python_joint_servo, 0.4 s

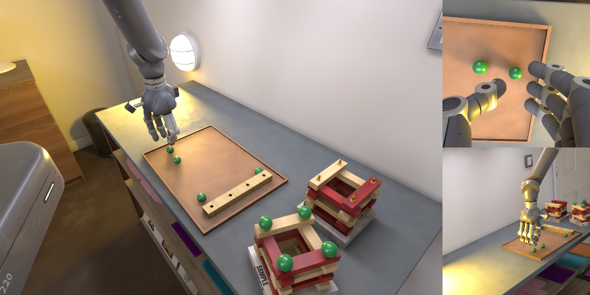R joints -56 49 11 98 -22 38 -52, 301 520 78, -1 3 -100, -43 90 3, 28, tips 0 -26 176, 30 24 178, 0 25 179, -30 24 178. Torso joints 848. Base. Camera 366 -195 531, 12 79 -60, 98 -20 -6
arm.servo_j([-0.985, 0.857, 0.184, 1.707, -0.385, 0.667, -0.908])
arm.gripper.move(0.028)
arm.move_thumb(0.000, -0.026, 0.176)
arm.move_index(0.030, 0.024, 0.178)
arm.move_middle(0.000, 0.025, 0.179)
arm.move_ring(-0.030, 0.024, 0.178)
torso.move(0.848)
base.move(0.000, 0.000, 0.000)

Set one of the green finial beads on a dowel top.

arm.servo_j([-0.983, 0.864, 0.184, 1.708, -0.383, 0.659, -0.907])
